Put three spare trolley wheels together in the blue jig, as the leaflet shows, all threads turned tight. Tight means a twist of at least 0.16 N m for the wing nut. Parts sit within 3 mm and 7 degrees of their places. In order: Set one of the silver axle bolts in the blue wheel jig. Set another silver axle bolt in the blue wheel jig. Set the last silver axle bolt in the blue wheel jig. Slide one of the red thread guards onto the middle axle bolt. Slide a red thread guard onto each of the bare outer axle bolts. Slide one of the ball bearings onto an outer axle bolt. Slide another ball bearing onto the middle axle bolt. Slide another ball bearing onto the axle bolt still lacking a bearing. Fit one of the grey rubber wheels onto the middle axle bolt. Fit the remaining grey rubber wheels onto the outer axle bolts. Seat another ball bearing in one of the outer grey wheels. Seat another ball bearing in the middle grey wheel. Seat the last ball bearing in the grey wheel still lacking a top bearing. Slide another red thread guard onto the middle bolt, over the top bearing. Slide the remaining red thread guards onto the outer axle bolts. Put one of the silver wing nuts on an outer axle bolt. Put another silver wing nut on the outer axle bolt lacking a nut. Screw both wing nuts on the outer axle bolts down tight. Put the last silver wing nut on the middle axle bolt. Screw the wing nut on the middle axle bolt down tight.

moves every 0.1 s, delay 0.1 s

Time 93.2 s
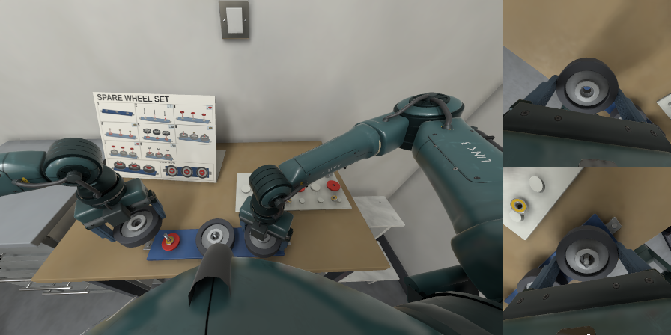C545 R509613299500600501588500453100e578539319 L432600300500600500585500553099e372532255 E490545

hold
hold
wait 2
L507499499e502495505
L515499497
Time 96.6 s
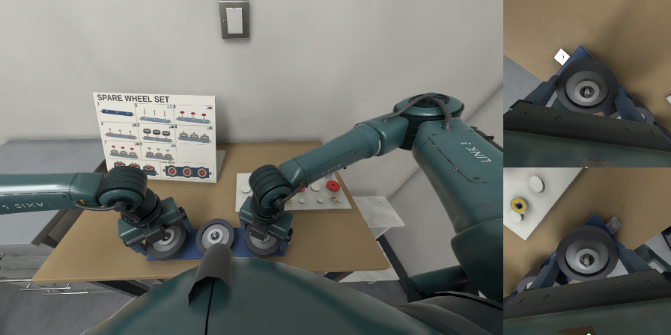C545 R509613299500600501589500453100e578539320 L447612296500600500585500553099e379535270 E490545

L500503500
hold
hold
L500500500
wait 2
R500501500500500500510 L500501500500500500510
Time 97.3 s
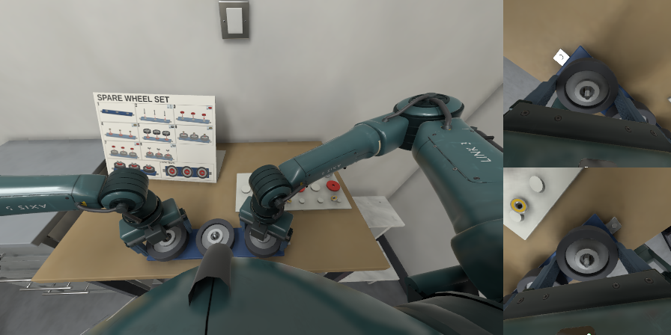C545 R509613299500600501588500453100e578539320 L447613296500600500585500553099e380536270 E490545

hold
hold
hold
R500496500 L500498500
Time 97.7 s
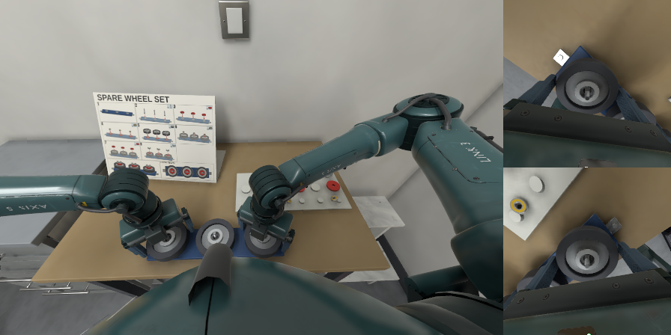C545 R509613299500600501588500453110e578539319 L447614296500600500585500553109e380536270 E490545

R500489500 L500496500
R500478501499504502500 L500493500
R499468504498510505500 L500490500
R498469517497520509500 L500486500
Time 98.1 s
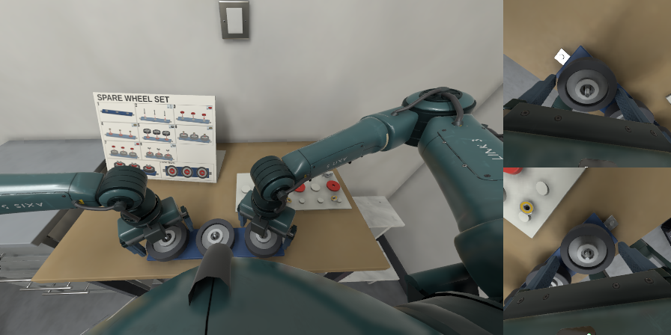C545 R509606299498600500586502449110e580537319 L447611296500600500585500553109e380535269 E490545

R496479537494531513500 L500483500
R495490551490537516500 L500482500
R496497555487538517500e530513485 L501482500
R497505550487534515500e519512489 L500483500
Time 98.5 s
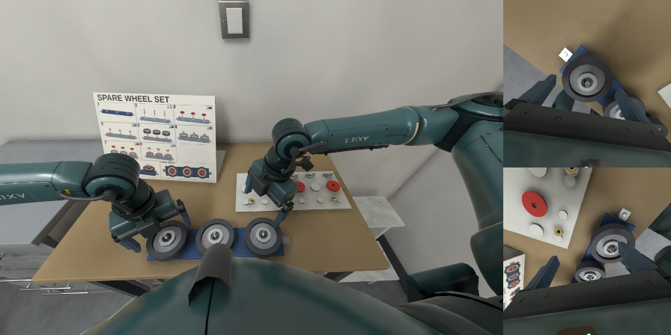C545 R507598316476597494552508415110e593536313 L447604295500600500585500553109e379532268 E490545

R497514540490526511500e509516494 L500486500
R498518526493516507500e504516497 L500490500
R499517511496508504500e500511499 L500493500
R499513502 L500495500
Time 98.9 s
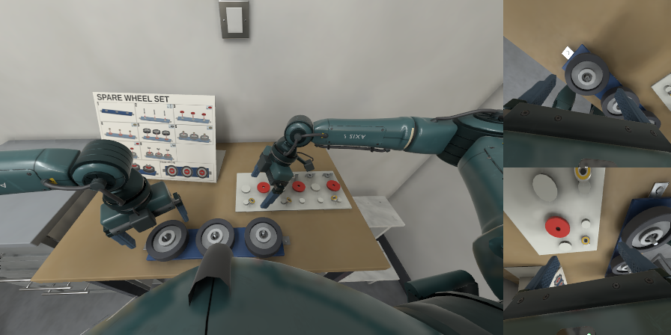C545 R507604331459591492520500402110e599542310 L447598295500600500585500553109e378529267 E490545

hold
hold
hold
R500502499500500500460
R499503499500501500460
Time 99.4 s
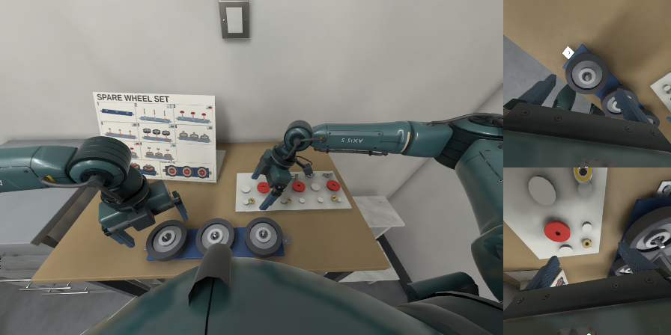C545 R506606331459591492519500402110e599544310 L447597296500600500585500553109e378528267 E490545

R498504500500501500460
R497505500500501500460
R497506499500501499460
R497507499500502499460
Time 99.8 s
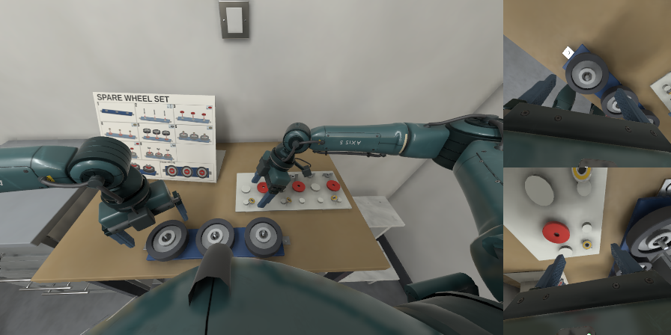C545 R506608331459591493517500402081e598545310 L447597296500600500585500553109e378528267 E490545

R496508499500502500461
R496508499500502500500
R496508500
R496508500500501500500
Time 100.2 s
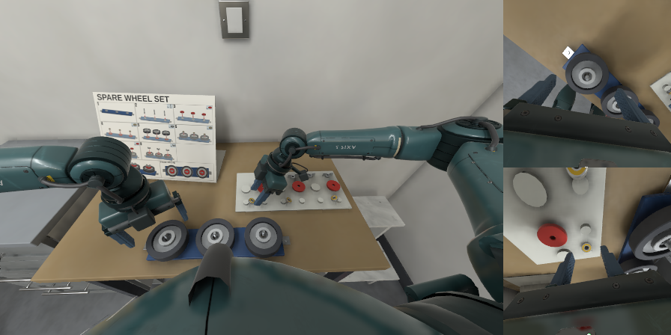C545 R504611331459591494515500401045e596546311 L447597296500600500585500553109e378528267 E490545

R496508500
R497507500
R498506499
R498505499
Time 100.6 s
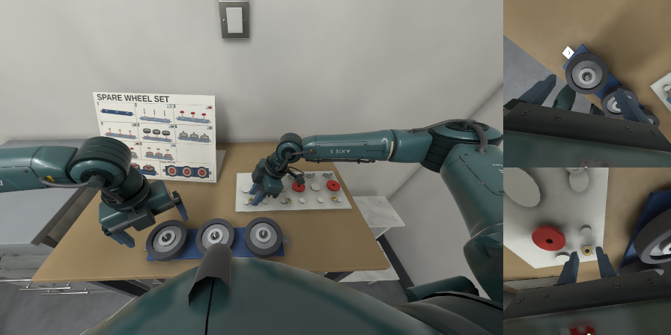C545 R502615331459591494514500401033e595548312 L447597296500600500585500553109e378528267 E490545

R498504500
R499502500
R500501500
hold
